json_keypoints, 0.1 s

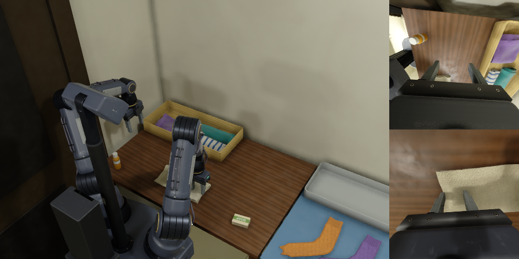R 394 -67 19, 0 0 -100, -3 100 0, 44. L 456 331 185, 0 -6 -100, 100 0 0, 72. Base. Camera -607 -828 1376, 62 47 -63, 57 -82 -5
{"right": {"points": [394.8, -67.4, 138.8, 395.4, -99.4, 18.8, 393.5, -35.4, 18.8]}, "left": {"points": [455.2, 337.9, 304.9, 501.5, 330.9, 185.3, 409.7, 331.2, 185.0]}, "base": [0.0, 0.0, 0.000]}

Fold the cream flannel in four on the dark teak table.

{"right": {"points": [394.6, -67.7, 135.6, 395.2, -97.2, 15.6, 393.4, -38.2, 15.7]}, "left": {"points": [455.3, 337.8, 304.9, 501.6, 330.8, 185.3, 409.8, 331.2, 184.9]}}
